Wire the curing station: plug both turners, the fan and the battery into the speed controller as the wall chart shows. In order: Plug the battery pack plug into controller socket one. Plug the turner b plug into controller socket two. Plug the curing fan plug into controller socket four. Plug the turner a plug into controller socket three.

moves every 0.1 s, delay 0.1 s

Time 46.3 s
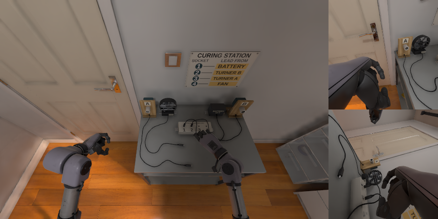C554 R555671326495565575429445543011t515528608i522565610m505543574r489540566l473537560e571656200 L433657305541591503527491404011t516472608i522436609m505456574r489460566l473462560e417652209 E500554

R511489489481518515500
R510490489481517515500
R511490490481517516500
R512490490480518516500
R511491489480517515500
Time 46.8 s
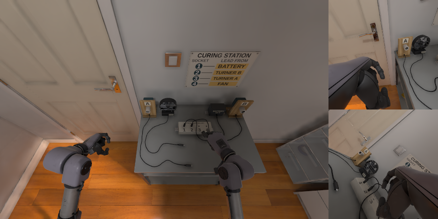C554 R561666319492586550464451579011t515528608i523565610m505543574r489540566l473537560e567657200 L433657305541591503527491404011t516472608i522436609m505456574r489460566l473462560e417652209 E500554

R510491489481516515500
R511490489481517515500
R512490489481517515500
R512491489481516515500
R512490488480516515500
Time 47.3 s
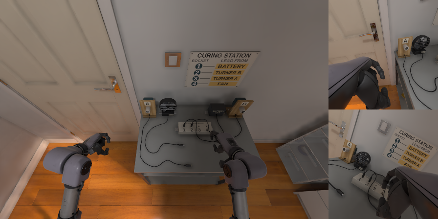C554 R566661312477595522502478597011t515528608i523565610m505543574r489540566l473537560e573656205 L432657305541591503527491404011t516472608i522436609m505456574r489460566l473462560e417652209 E500554

R512490488481516515500
R510491490485513512500
R508493492489509508500
R504496496493505505500
R501499499
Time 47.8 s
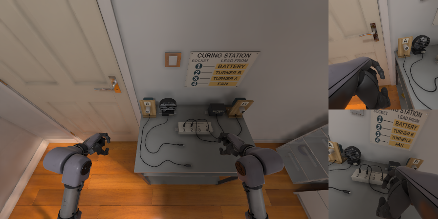C554 R571657306460592504526508596011t515528608i523565610m505543574r489540566l473537560e586652209 L433657305541591503527491404011t516472608i522436609m505456574r489460566l473462560e417652209 E500554

hold
hold
hold
hold
B500495500
B500487500
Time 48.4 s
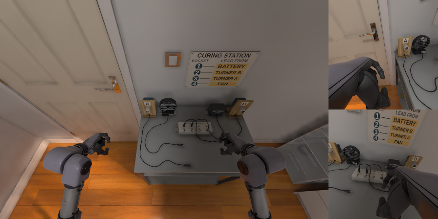C554 R571657306459591503527509596011t515528608i523565610m505543574r489540566l473537560e587652209 L433657305541591503527491404011t516472608i522436609m505456574r489460566l473462560e418652209 E500554

B500476500
B500465499
B500456499
B500449499
B500442500
